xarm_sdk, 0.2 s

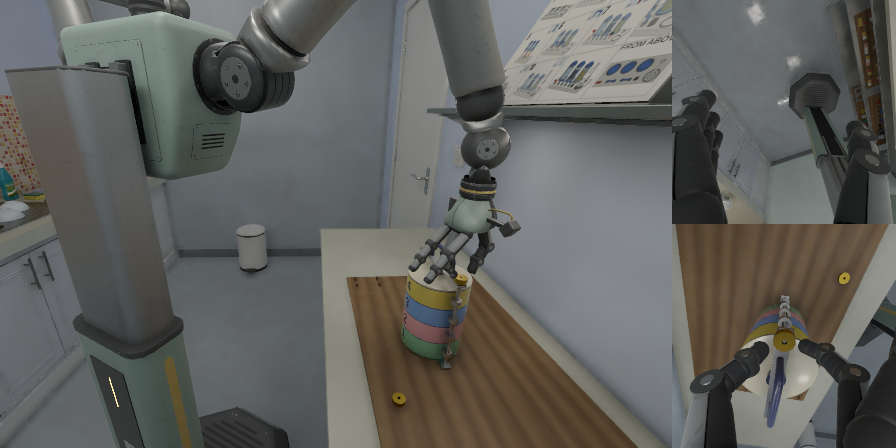R 180 -631 1080, 1 0 -100, -74 67 -1, 29, tips 0 -24 145, 23 102 129, 0 22 147, -23 102 129. L 430 361 1371, 0 0 -100, 0 -100 0, 126, tips 0 76 145, 23 -74 147, 0 -74 147, -23 -74 147. Base. Camera -412 -632 1367, 85 40 -35, 44 -90 2
right.set_servo_cartesian([180.0, -630.6, 1080.0, -179.6, 0.0, -132.0])
right.set_gripper_position(197)
right.move_thumb(0.0, -24.5, 144.7)
right.move_index(23.0, 102.4, 129.1)
right.move_middle(0.0, 22.4, 146.7)
right.move_ring(-23.0, 102.3, 129.2)
left.set_servo_cartesian([429.6, 360.6, 1371.3, -180.0, 0.1, 0.0])
left.set_gripper_position(850)
left.move_thumb(0.0, 75.7, 144.9)
left.move_index(23.0, -74.1, 146.5)
left.move_middle(0.0, -74.1, 146.5)
left.move_ring(-23.0, -74.1, 146.5)
base.move(0.0, 0.0, 0.0)

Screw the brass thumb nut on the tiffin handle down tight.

right.set_servo_cartesian([180.3, -630.7, 1080.0, -179.6, 0.1, -108.5])
right.set_gripper_position(198)
right.move_thumb(0.0, -24.7, 144.6)
right.move_index(23.0, 103.2, 129.4)
right.move_middle(0.0, 21.9, 146.3)
right.move_ring(-23.0, 102.9, 129.1)
left.set_servo_cartesian([429.8, 360.5, 1371.2, -180.0, 0.1, 0.0])
base.move(0.1, -0.1, 0.0)
